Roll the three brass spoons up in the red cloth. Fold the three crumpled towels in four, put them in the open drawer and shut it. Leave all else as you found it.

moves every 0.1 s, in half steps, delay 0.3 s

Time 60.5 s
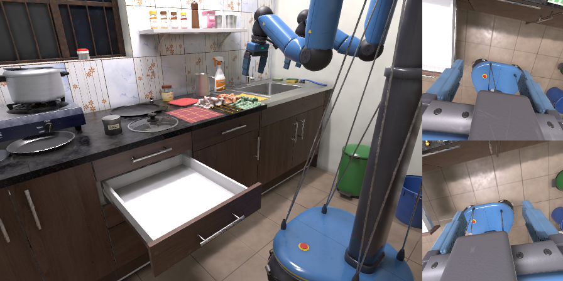C522 R601535592486598517578500563094e665512537 L542535544486598517577500563094e583512470

B534506503
B536506503
B538506503
B539506504
B539506504
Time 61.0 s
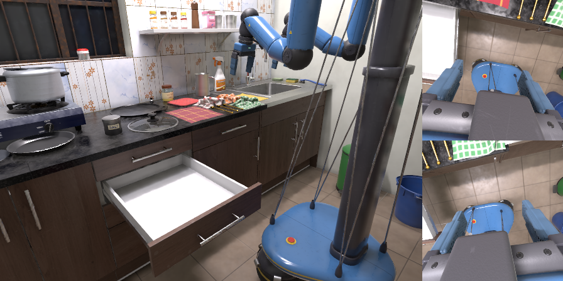C522 R587535602486598517577500563094e652512549 L529534554486598516577500564094e570512481

B539506503
B539507503
B539507504
B537506504
B535505503
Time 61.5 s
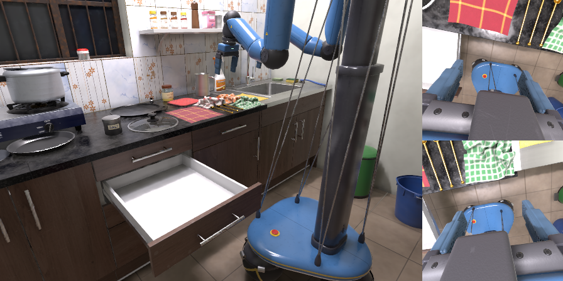C522 R569535616486598517577500564094e635512563 L512535568486598516576500565094e554512495

B533505503
B531505503
B528505502
B524504502
B521503502
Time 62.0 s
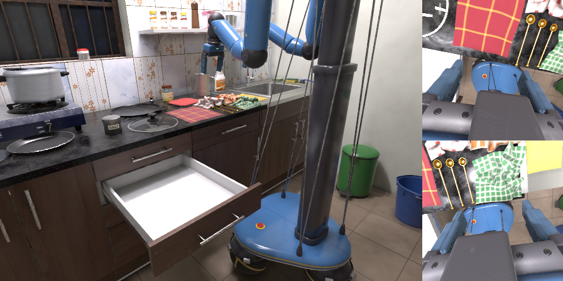C522 R551535629486598516576500565094e618512577 L495535580486598516575500566094e538512507

B517502501
B513502501
B508502501
B504501500
hold
